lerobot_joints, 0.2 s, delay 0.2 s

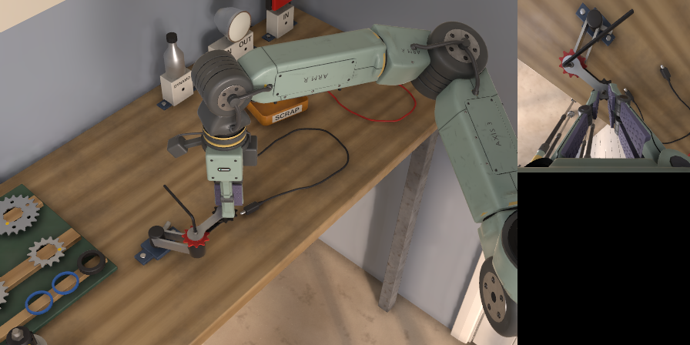R joints 58 112 -78 102 -66 97 26, 692 -23 99, 0 0 -100, 37 -93 0, 14. Torso joints 547. Camera 361 633 940, 27 -63 -72, -92 -39 0
{"j1.pos": 58.4, "j2.pos": 112.2, "j3.pos": -77.7, "j4.pos": 102.1, "j5.pos": -65.5, "j6.pos": 96.7, "j7.pos": 25.7, "grip.pos": 12, "t1.pos": 547.4}

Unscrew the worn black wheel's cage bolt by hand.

{"j1.pos": 57.8, "j2.pos": 112.9, "j3.pos": -78.1, "j4.pos": 101.9, "j5.pos": -65.0, "j6.pos": 96.1, "j7.pos": 78.9, "grip.pos": 12, "t1.pos": 546.8}
